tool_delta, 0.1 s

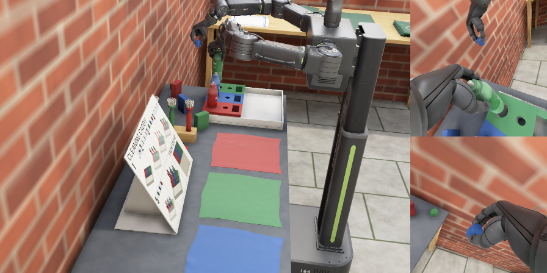R -1 793 2310, -6 98 -16, -95 0 30, 20, tips 13 21 104, 20 52 106, 6 55 105, -8 36 47, -18 35 42. L 95 797 2111, 12 98 13, 74 0 -67, 37, tips 13 -15 104, 20 -64 105, 6 -64 105, -8 -36 47, -18 -35 42. Base. Camera 996, 2 50 87, 100 -4 0

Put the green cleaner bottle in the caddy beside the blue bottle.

R500500500500500500485t503527490i497486495m499488495r500500500l501499500 L495500525500500500485t502476494i499512497m500512496r500500500l500500500 B500500500
